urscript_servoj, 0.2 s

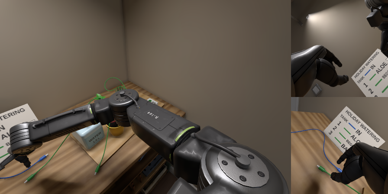R joints 80 12 -93 78 52 -54 63, 602 75 132, -2 15 -99, 95 30 3, 14, tips 12 21 104, 13 58 105, 5 36 62, -8 34 55, -18 33 50. L joints -1 19 -1 132 10 -35 3, 532 212 251, 85 -4 -53, -52 20 -83, 14, tips 13 -21 105, 13 -58 105, 6 -37 62, -8 -33 55, -18 -34 49. Torso joints 798. Base. Head -46 37. Camera 114 -61 622, 55 -57 -61, -72 -70 0
servoj([1.3936, 0.2098, -1.6213, 1.3561, 0.9056, -0.9417, 1.1002]) # right
rq_move(211) # right
set_thumb([0.012, 0.021, 0.104]) # right
set_index([0.013, 0.058, 0.105]) # right
set_middle([0.005, 0.036, 0.062]) # right
set_ring([-0.008, 0.034, 0.055]) # right
set_little([-0.018, 0.033, 0.050]) # right
servoj([-0.0164, 0.3282, -0.0122, 2.3093, 0.1753, -0.6062, 0.0454]) # left
rq_move(209) # left
set_thumb([0.013, -0.021, 0.105]) # left
set_index([0.013, -0.058, 0.105]) # left
set_middle([0.006, -0.037, 0.062]) # left
set_ring([-0.008, -0.033, 0.055]) # left
set_little([-0.018, -0.034, 0.049]) # left
set_torso([0.798])
set_base([0.000, 0.000, 0.0000])
set_head([-0.8017, 0.6522])

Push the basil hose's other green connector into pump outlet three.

servoj([1.2642, 0.1625, -1.6029, 1.2119, 0.8911, -0.7898, 1.1019]) # right
set_ring([-0.008, 0.034, 0.054]) # right
set_little([-0.017, 0.033, 0.050]) # right
servoj([-0.0171, 0.3287, -0.0121, 2.3091, 0.1758, -0.6047, 0.0454]) # left
set_index([0.013, -0.059, 0.106]) # left
set_middle([0.006, -0.037, 0.061]) # left
set_base([0.000, 0.000, -0.0003])
